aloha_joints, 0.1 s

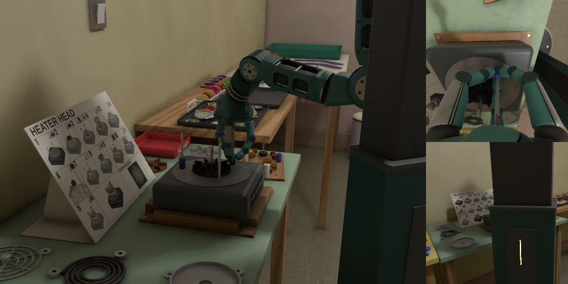R joints -38 -12 113 -12 -63 -161, 325 169 117, 0 0 -100, -93 -37 0, 12, tips 0 -14 152, 12 7 152, -13 7 153. Torso joints 839. Base. Camera -746 639 517, 89 -35 -30, -36 -93 1
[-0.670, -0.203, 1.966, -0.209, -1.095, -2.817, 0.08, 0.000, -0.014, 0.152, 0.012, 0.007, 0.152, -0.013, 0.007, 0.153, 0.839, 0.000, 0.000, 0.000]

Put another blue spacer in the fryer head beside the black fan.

[-0.670, -0.202, 1.980, -0.208, -1.110, -2.821, 0.10, 0.000, -0.016, 0.152, 0.014, 0.008, 0.152, -0.013, 0.008, 0.152, 0.839, 0.000, 0.000, 0.000]
